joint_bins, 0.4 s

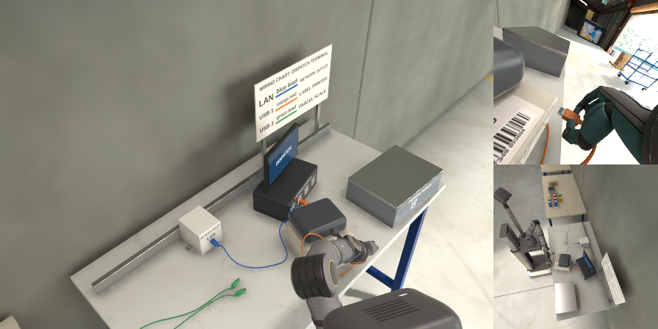R joints -3 29 -61 122 -26 11 100, 286 -404 85, 29 -20 -94, -45 -89 5, 6, tips 16 26 91, 15 50 93, 5 38 53. Torso joints 554. Base. Camera -115 450 1219, 56 -52 -64, -70 -71 -4

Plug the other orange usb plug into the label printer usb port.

112 145 135 141 142 117 145 0 128 128 128 128 128 126 128 128 127 128 128 128 128
